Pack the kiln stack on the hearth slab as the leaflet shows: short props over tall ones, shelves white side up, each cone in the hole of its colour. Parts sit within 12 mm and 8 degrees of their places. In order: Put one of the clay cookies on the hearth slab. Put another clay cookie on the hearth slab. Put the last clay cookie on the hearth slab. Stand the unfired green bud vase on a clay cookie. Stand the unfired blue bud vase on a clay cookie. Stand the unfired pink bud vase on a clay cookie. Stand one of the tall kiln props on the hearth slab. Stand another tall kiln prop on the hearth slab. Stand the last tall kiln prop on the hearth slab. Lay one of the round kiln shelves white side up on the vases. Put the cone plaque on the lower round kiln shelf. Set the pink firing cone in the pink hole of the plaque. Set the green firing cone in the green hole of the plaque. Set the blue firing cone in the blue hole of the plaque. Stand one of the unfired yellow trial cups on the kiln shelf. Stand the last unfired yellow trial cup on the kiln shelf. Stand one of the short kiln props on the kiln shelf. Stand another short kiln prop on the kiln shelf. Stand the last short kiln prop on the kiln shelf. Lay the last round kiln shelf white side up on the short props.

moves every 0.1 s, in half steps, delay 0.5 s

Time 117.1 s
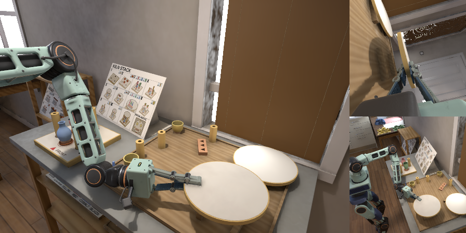C526 R517608366599497484497400500012e416536409

R500492497
hold
R498494501498500491500
R498496501
hold
R499486498499500496500
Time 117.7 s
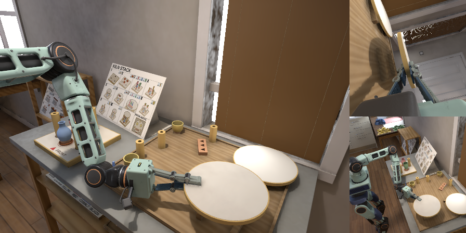C526 R517608366599497484497400500012e416536409

R497470500500500497500
R486456509
R470448517499498493500
R451450528501496492500
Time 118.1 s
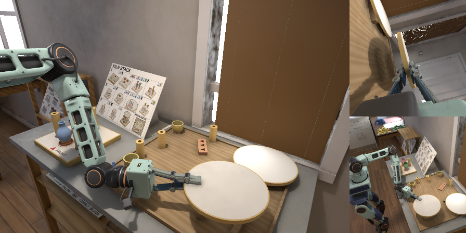C526 R517608366599495484496400501012e415537409

R435458538499494493500
R425470547499494493500
R420482548499492493500
R419488546499490493500
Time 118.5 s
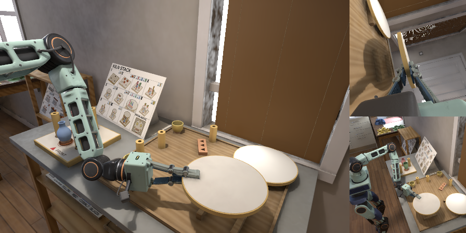C526 R515602367599498485498400500012e414531410

R419490546499490493500
R417490548499490493500
R419492549499490496500
R420492548499490496500
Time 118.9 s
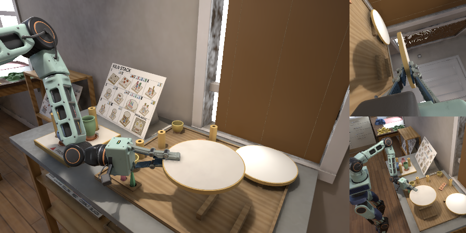C526 R500595376599497489497400500012e402520412

R419490549499490493500
R417492548499488493500
R420492548501488494500
R420492548501488494500
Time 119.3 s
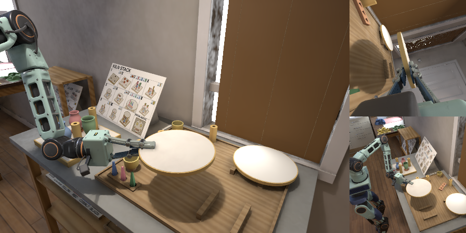C526 R482593386600497496497400500012e389516412

R420492548501488494500
R416490549501488494500
R417490548501488494500
R417492550501488494500
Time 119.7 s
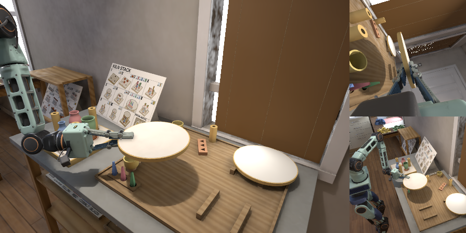C526 R464592397600497504497400500012e376511410

R420492548501488494500
R417490548501488494500
R419490546502490493500
R420490548503490495500
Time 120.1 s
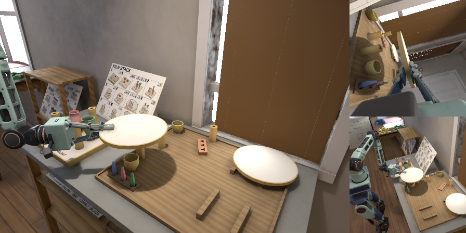C526 R445591408599497513497400500012e366507407

R419490549502488496500
R420490548501488494500
R419492546501490494500e475502489
R419490546502490496500
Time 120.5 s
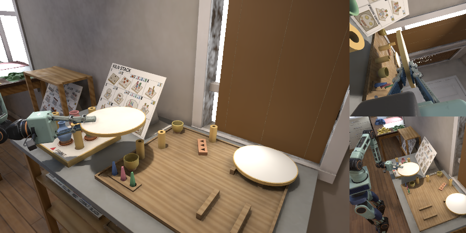C526 R427589418598497521497400500012e356504403

R420490548503490495500
R419490549503492495500
R419492549503492495500
R425498544502492496500
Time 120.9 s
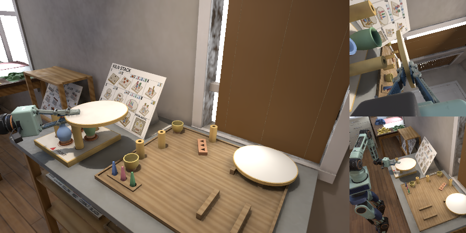C526 R409588429596497529497400500012e349504399

R429508540502492496500
R447516531
R470522517
R491518508
